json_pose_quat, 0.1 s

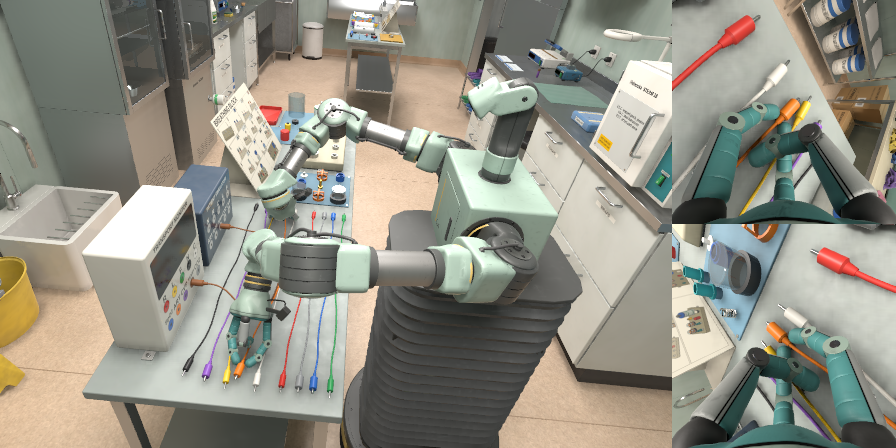R 529 -294 868, -2 -70 -72, 1 72 -70, 23, tips 0 28 103, 13 7 147, -13 7 147. L 531 274 867, 8 69 -72, 8 72 69, 23, tips 0 -29 103, 13 -7 146, -13 -7 146. Base. Camera 357 798 1614, 0 -82 -58, -100 -6 7
{"right": {"position": [0.529, -0.294, 0.868], "rotation": [0.005, -0.009, -0.926, 0.377], "gripper": 0.023, "thumb": [0.000, 0.028, 0.103], "index": [0.013, 0.007, 0.147], "middle": [-0.013, 0.007, 0.147]}, "left": {"position": [0.531, 0.274, 0.867], "rotation": [0.023, 0.054, 0.927, 0.371], "gripper": 0.023, "thumb": [0.000, -0.029, 0.103], "index": [0.013, -0.007, 0.146], "middle": [-0.013, -0.007, 0.146]}, "base": [0.000, 0.000, 0.000]}

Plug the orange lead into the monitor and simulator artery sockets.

{"right": {"position": [0.528, -0.297, 0.864], "rotation": [0.005, -0.010, -0.926, 0.377], "gripper": 0.024, "thumb": [0.000, 0.029, 0.102], "index": [0.013, 0.008, 0.147], "middle": [-0.013, 0.008, 0.147]}, "left": {"position": [0.531, 0.276, 0.864], "rotation": [0.023, 0.054, 0.927, 0.372], "gripper": 0.024, "index": [0.013, -0.008, 0.147], "middle": [-0.013, -0.008, 0.147]}}
